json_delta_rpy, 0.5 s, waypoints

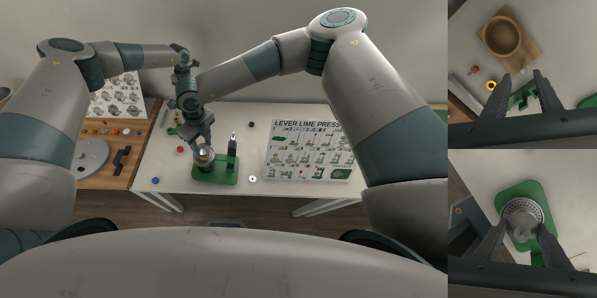R 449 104 187, 0 -1 -100, 82 -57 0, 57. L 750 211 137, 0 0 -100, -48 -88 0, 42. Base. Camera 126 4 702, 53 2 -85, 4 -100 0

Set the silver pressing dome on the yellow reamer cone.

{"right": {"position": {"x": 0.2, "y": -0.2, "z": -28.9}, "rotation": {"roll": 0.0, "pitch": -0.4, "yaw": 0.4}, "grip": 0.37}, "left": {"position": {"x": -0.1, "y": 0.0, "z": -0.1}}}
